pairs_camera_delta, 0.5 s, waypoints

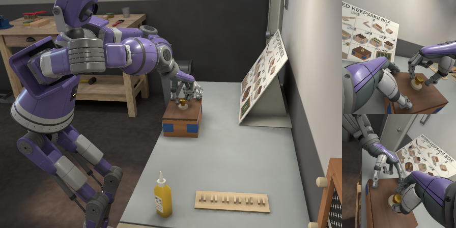R 44 -58 1255, 5 89 46, 81 -31 50, 33, tips 15 23 125, 24 71 126, 7 71 125, -10 41 66. L 58 -67 1324, -6 91 -42, -98 4 21, 88, tips 19 4 125, 23 -99 126, 9 -99 125, -10 -41 65. Base. Camera 1507, -6 -89 -46

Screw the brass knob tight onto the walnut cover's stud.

R: position x=+2 y=+1 z=+0 rotation rx=-2.6 ry=-43.7 rz=-22.8 grip=-9 thumb thumb_x=+0 thumb_y=+5 thumb_z=+0 index index_x=+0 index_y=-6 index_z=+0 middle middle_x=+0 middle_y=-5 middle_z=+0 ring ring_x=+0 ring_y=+0 ring_z=+0 | L: position x=+0 y=+4 z=+3 rotation rx=+0.5 ry=-0.3 rz=+0.5 grip=+1 thumb thumb_x=-4 thumb_y=+1 thumb_z=+0 index index_x=+0 index_y=+0 index_z=+0 middle middle_x=-2 middle_y=+0 middle_z=+1 ring ring_x=+0 ring_y=+0 ring_z=+0
